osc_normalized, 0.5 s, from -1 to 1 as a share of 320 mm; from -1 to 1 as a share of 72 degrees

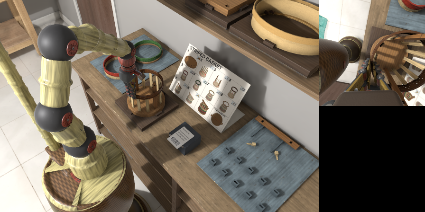R 407 129 192, 0 0 -100, 99 16 0, 6. Base. Camera -149 -652 1223, 44 47 -77, 70 -71 -3

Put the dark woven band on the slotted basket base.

[0.001, 0.000, -0.227, 0.000, 0.000, 0.000, 1.00, 0.000, 0.000, 0.000]
